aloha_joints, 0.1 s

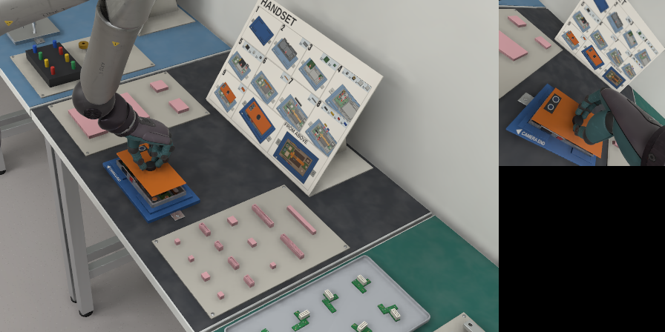R joints 25 72 23 121 13 -48 -35, 451 8 63, 0 -3 -100, 100 -3 0, 16, tips 15 31 124, 23 62 125, 6 62 125, -10 43 56, -22 42 51. Torso joints 864. Base. Camera -64 -952 979, 48 59 -64, 81 -58 7
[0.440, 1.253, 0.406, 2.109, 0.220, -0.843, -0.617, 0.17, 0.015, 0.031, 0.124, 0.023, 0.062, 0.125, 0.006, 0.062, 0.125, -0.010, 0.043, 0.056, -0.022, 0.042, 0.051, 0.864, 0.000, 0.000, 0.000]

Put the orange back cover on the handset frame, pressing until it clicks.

[0.454, 1.289, 0.401, 2.082, 0.181, -0.827, -0.609, 0.01, 0.016, 0.041, 0.121, 0.022, 0.056, 0.123, 0.006, 0.058, 0.123, -0.010, 0.043, 0.056, -0.021, 0.042, 0.051, 0.864, 0.000, 0.000, 0.000]
